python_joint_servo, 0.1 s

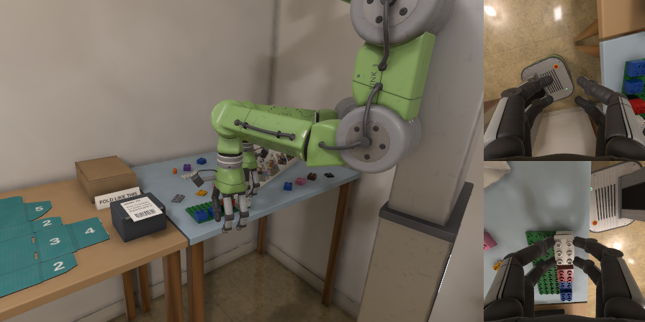R joints -34 -11 28 75 143 113 10, 379 3 55, 0 0 -100, -97 24 0, 25, tips 19 -21 145, 18 20 146, -18 21 146, -18 -20 146. L joints 0 -52 39 104 144 111 -60, 253 197 87, 0 0 -100, 91 -41 0, 36, tips 19 26 147, 18 -26 146, -18 -26 146, -18 26 147. Torso joints 837. Base. Camera -177 641 467, 62 -71 -34, -74 -67 3
right.servo_j([-0.590, -0.188, 0.495, 1.310, 2.491, 1.980, 0.177])
right.gripper.move(0.025)
right.move_thumb(0.019, -0.021, 0.145)
right.move_index(0.018, 0.020, 0.146)
right.move_middle(-0.018, 0.021, 0.146)
right.move_ring(-0.018, -0.020, 0.146)
left.servo_j([-0.007, -0.905, 0.682, 1.820, 2.509, 1.944, -1.049])
left.gripper.move(0.036)
left.move_thumb(0.019, 0.026, 0.147)
left.move_index(0.018, -0.026, 0.146)
left.move_middle(-0.018, -0.026, 0.146)
left.move_ring(-0.018, 0.026, 0.147)
torso.move(0.837)
base.move(0.000, 0.000, 0.000)

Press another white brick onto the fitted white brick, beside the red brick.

right.servo_j([-0.593, -0.185, 0.491, 1.308, 2.493, 1.976, 0.188])
right.gripper.move(0.010)
right.move_thumb(0.019, 0.006, 0.132)
right.move_index(0.017, -0.018, 0.125)
right.move_middle(-0.019, -0.017, 0.125)
right.move_ring(-0.019, 0.019, 0.125)
left.move_middle(-0.018, -0.026, 0.147)
